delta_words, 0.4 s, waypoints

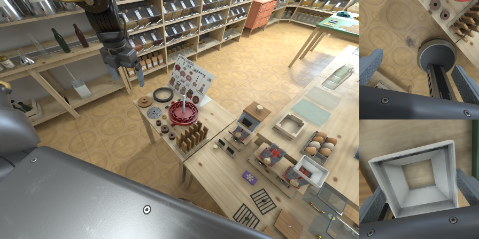R 489 788 -213, 0 100 0, 62 0 -78, 104. L -204 322 442, 0 100 0, 95 0 -33, 110. Base. Camera 831, 0 80 60, 100 0 0

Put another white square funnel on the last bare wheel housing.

R right 1 up 12 away 4 close 5 L right 0 B500500500
